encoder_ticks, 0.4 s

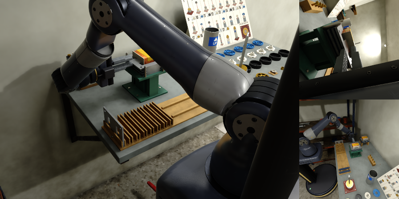R joints -22 73 61 -75 106 46, 580 -12 135, 1 -100 0, 1 0 100, 13. Torso joints 525. Base. Camera -153 405 566, 67 -47 -58, -56 -83 1
1797,2875,2747,1199,3249,2570,13,525,0,0,2048

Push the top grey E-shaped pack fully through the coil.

1809,2871,2758,1191,3240,2575,13,525,0,0,2048
